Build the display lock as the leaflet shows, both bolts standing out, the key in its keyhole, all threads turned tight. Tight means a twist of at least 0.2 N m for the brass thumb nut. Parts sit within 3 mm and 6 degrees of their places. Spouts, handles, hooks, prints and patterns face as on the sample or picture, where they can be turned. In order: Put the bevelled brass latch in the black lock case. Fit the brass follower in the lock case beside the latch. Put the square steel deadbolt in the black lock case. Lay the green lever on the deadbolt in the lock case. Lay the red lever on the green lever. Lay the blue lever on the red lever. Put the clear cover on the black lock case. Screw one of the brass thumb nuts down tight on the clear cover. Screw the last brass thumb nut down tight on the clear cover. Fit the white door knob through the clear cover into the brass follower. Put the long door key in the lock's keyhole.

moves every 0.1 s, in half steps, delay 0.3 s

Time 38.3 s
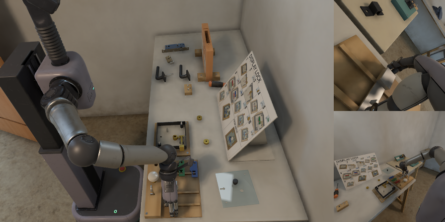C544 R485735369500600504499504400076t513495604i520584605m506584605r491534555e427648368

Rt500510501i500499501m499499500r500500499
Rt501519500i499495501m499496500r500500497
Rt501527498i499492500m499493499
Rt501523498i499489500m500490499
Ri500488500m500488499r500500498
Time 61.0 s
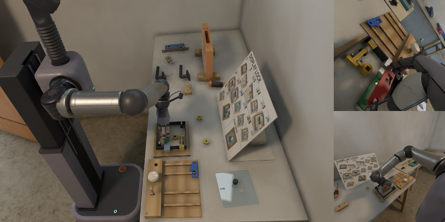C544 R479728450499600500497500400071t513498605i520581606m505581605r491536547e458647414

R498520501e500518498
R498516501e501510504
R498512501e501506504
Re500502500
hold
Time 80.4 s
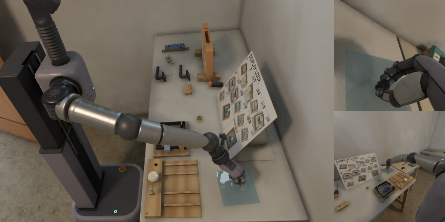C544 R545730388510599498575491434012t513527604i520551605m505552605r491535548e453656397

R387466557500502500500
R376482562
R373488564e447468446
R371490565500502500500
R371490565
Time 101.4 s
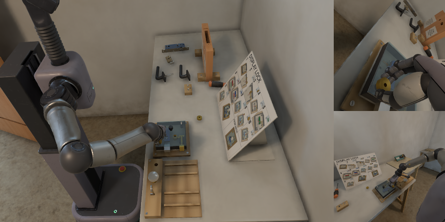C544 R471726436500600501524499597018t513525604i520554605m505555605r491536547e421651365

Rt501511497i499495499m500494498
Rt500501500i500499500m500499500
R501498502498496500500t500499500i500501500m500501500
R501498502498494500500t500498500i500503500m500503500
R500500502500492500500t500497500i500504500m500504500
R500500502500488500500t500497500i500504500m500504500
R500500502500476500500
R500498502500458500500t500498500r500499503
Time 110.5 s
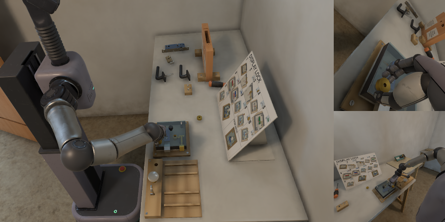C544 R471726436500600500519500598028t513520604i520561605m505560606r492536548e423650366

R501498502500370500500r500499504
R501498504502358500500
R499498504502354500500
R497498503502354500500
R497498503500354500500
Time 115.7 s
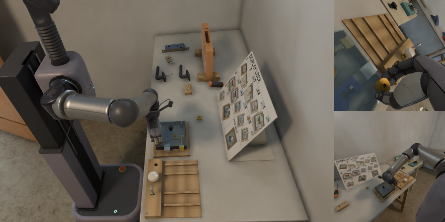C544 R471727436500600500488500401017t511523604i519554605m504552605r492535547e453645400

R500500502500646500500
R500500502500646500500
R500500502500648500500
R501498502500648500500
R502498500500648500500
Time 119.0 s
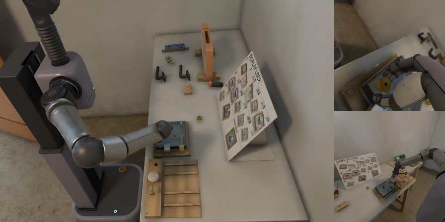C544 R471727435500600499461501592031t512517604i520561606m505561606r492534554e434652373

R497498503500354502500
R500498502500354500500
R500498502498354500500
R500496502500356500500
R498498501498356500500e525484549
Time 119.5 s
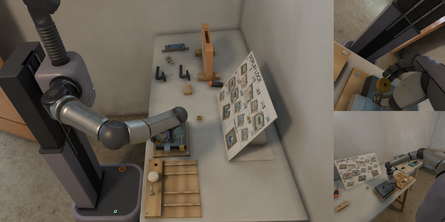C544 R471727436500600500401500517031t512517604i520561606m505561606r492534555e449652389

R500498502500356500500
R500498502498354500500
R500498502500354500500
R498498501498354500500
R498498501500354500500
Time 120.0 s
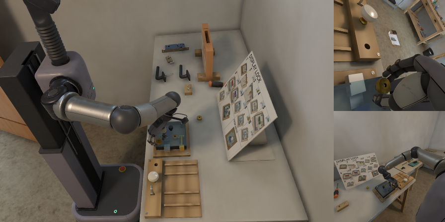C544 R471727436500600500432500427031t512517604i520561606m505561606r492534555e454648399

R498498501500356500500e484462482
R500498502500356500500
R500498502498356500500
R500498502498354500500
R498498501500354500500e443462428
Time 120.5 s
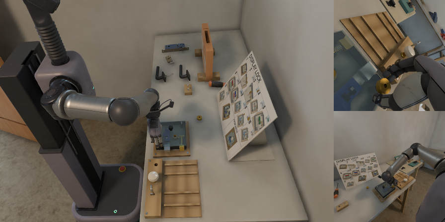C544 R471727436500600500524500403031t512517604i520561606m505561606r492534555e452641398

R497498503500354500500
R497496503500354500500
R497496503500354498500
R497496503500360498500
R498498501500398498500e447478462
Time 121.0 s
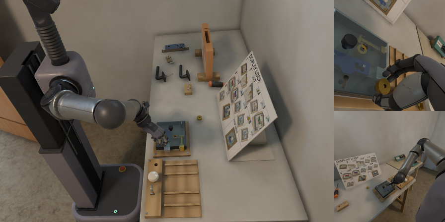C544 R471727436499600500594501467031t512517604i520561606m505561606r492534555e441633385

R498498501
R498500501500476500500
Rt501504500i500495500m500495500
Rt501510500i500494500m500494500
R500498502t500504501i500494500m500494500
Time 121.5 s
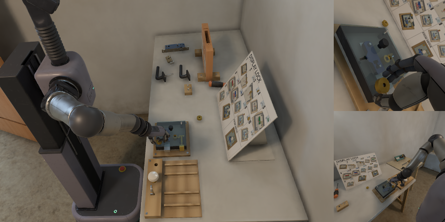C544 R471727436500600500592500538031t512517604i520561606m505561606r492534555e432628378

Rt500504500i500494500m500494500
Rt500504499i500497499m500498499
Rt501510497i499495498m500496498r500500498
R500500502500504500500t502515495i499493497m499494497
R500500502500516500500t502515495r500500497
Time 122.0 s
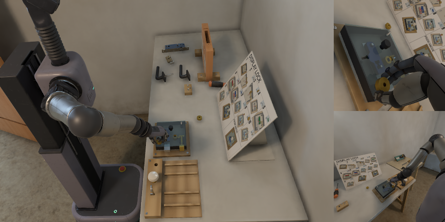C544 R471727436500600500592500540020t512522605i520555606m505554606r492534555e432628378

R500500502500538500500t502516495i499491498m500492497
R501500504500574500500t502516495r500500498
R501500504500608500500r500500498e555534536
R499500504500630500500t503518494i499491497r500500498
R500500502498642500500t504521493i499490497m499492497r500500498
R500500502498646500500t505522493r500501498
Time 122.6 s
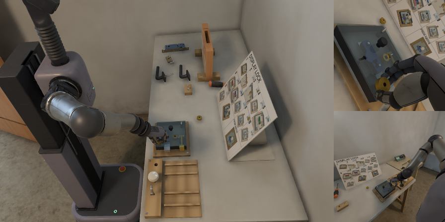C544 R471727436500600501598500517018t512523604i520554605m506553605r492534551e436631380

R499498504498648500500r500501498
R499498504498648500500i498491497e553548562
R499500504500648500500r500501499
R500500502500648500500
R500500502500648500500
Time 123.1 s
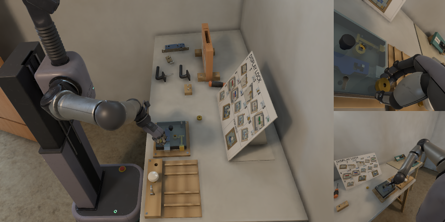C544 R471727436500600500571500430017t511523604i521553605m505553605r492535548e449638394

R501500502500648502500
R501500502500648502500
R501500502500650502500
R501498502500650500500
R502498500500650500500t506521492i498489496r500501499
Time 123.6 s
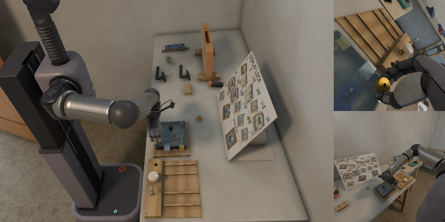C544 R471727436500600500479500402017t511523604i520553605m505553605r492536547e454647399

R500498500500648500500e478530454
R500498500500648500500
R500500500500650500500
R500498498500650500500
R500498498500650500500
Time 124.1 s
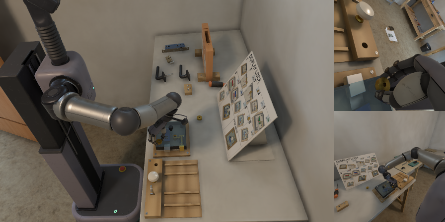C544 R471727436500600500407500465017t512524604i520554605m505553605r492537547e451653393

R500498498500650500500
R499498498500650500500
R498498500502650500500
R498498500502650500500
R498498500502650500500e404494431
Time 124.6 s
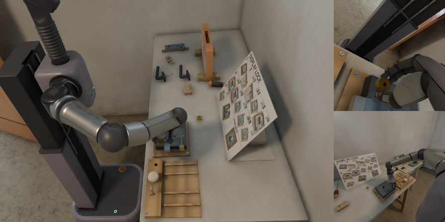C544 R471727436500600499420501560017t513524604i520554605m505553605r492537547e440654378

R498498500502642500500
R498498501502604499500e439482464
R498498501504560499500
hold
hold
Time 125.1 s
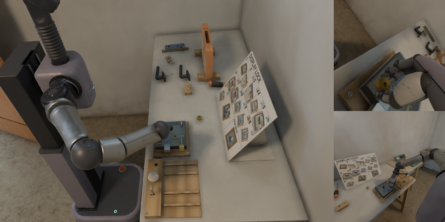C544 R471727436500600499506501600017t513525604i520555605m505553605r492537547e423651366

hold
hold
Rt502510497i499493498m500495498
Rt500501500i500500501m500499500
R497498503498498500500t500499500i500502500m500502500
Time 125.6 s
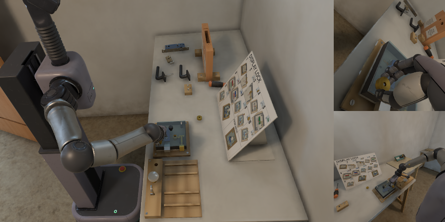C544 R471727436500600501523499597019t513523604i520555606m505554605r492537547e422650365

R498498501498496500500t500498500i500503500m500503500
R498498501498494500500t500497500i500504500m500504500
R500498502500490500500t501495500i500505500m500506500r500499502
R500498502500476500500r500498505
R501500502500458500500t500498500r500498505
R500500502500424500500r500498505
R501500502500390500500r500499504
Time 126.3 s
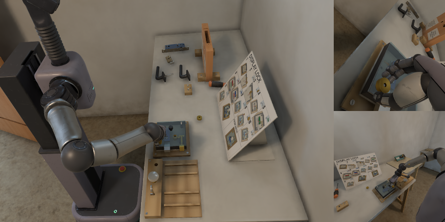C544 R471727436500600500518500598030t513518604i520561606m505560605r492535549e422651366

R500498502500366500500i500499500
R501498504502352500500r500500502
R499496504502348500500
R499496504502348500500
R497496503502348500500
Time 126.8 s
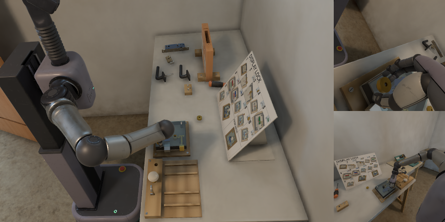C544 R471727435500600499450501587031t513518604i520561606m505561605r492534555e434652374

R499498504500348500500
R500498502500348500500e551494576
R500498502498350500500
R498498501498350500500
R498498501498350500500
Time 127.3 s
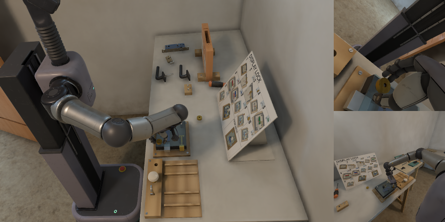C544 R471727436500600501400500501031t513518604i520561606m505561605r492534555e449652390

R498498501498348500500
R500498502498348500500
R500498502498348500500e502470511
R500498502500350502500
R498498501500350502500
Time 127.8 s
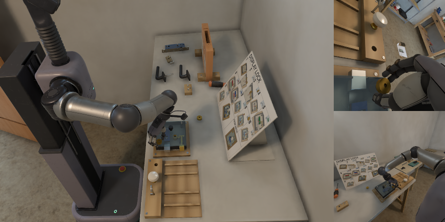C544 R471727436501600500448500415031t513518604i520561606m505561605r492534555e454648399

R498498501500350500500
R498498501500350500500
R500498502500350500500
R499498504498348500500e446460427
R497498503500348500500
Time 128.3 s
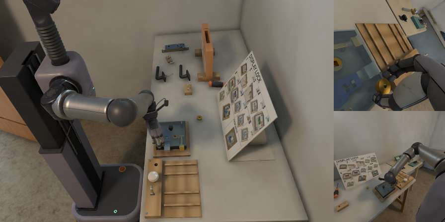C544 R471727435500600500546500411031t513518604i520561606m505561605r492534555e451640396

R497498503500348498500
R497498503500348498500
R497498503500348498500
R497498503499356498500
R498496501500394498500
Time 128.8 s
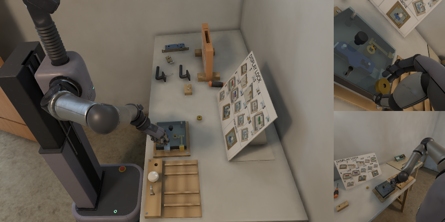C544 R471727436499600500600501493031t513518604i520561606m505561605r492534555e438632382

R498498501500438500500
R498498501
Rt500503501i500494500m501496500
Rt500509501m501495500
Rt500505500i500493500m500495500
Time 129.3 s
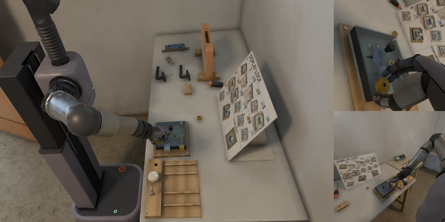C544 R471727436500600500582500557031t513518604i520561606m505561605r492534555e431627378

Rt500506500i500495500m500495500
Rt500503499i499497499m500499500
Rt501513496i499493497m500496498r500500499
Rt502523492i498488496m499492496r500500497
Rt503528489i498485495m499489495
R500498502500502500500
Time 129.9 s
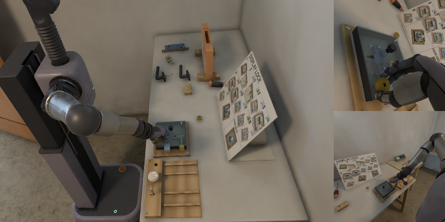C544 R471727436500600500582500557019t512523605i520555606m505555605r492534555e431626378

R500498502500516500500t503520493i498488496m500493497r500500498
R500500502500536500500m500494498r500500498e502518492
R501500504500572500500r500500498
R501500502500604500500r500500498
R501500502498626500500t505523492i497488496m500493497r500500498
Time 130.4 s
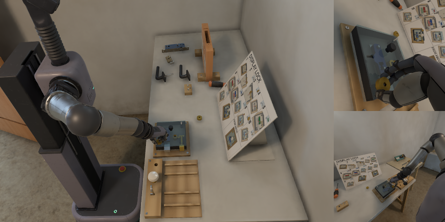C544 R471727436500600500586500552017t512524604i521554605m505554604r492534551e431627377

R501500502498636500500t505525490i497487495m500491496r500501498
R501498502498640500500t506528489i497485495m500490496e577540570
R500498502498640500500t506528488r500501499
R500498502498642500500m500491496r500501499
R500500502498642500500t506527489i498486495
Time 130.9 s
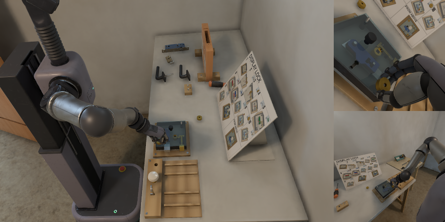C544 R471727436499600500597501476017t511524604i520554605m505553604r492534548e441634384

R501500502498642500500t506526490i498487495m500492497r500501499
R501498502498642500500t506525490m499493497e533546543
R501498502498642500500t506523491i497488496
R500498502500642500500t507522492i498489496m500494497
R500498502500640500500
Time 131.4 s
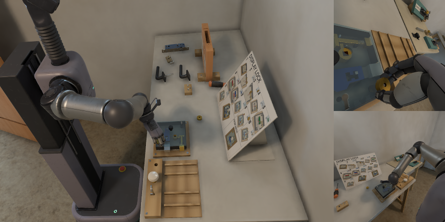C544 R471727436500600500536500407017t511524605i521553605m505553604r492536547e452642397

R500498502500642500500m500494498
R500498500498642500500t506523491i497488496m500493497
R502498500500642500500t506525490i497487495
R500498500500642500500t506526490i497486495m500492497e484532463
R500498500500642500500t506527489i498485495m499491497
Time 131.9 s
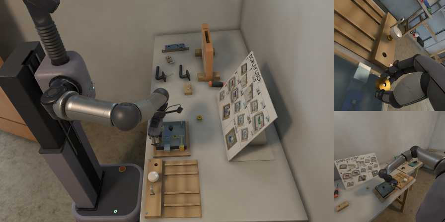C544 R471727436500600500445500416017t512524604i521554605m505554604r492536547e454649399

R500498500500642502500i498484494m499490496
R500498500500642502500
R498498500500642502500m500491496
R498498500500636500500
R498498500500600500500
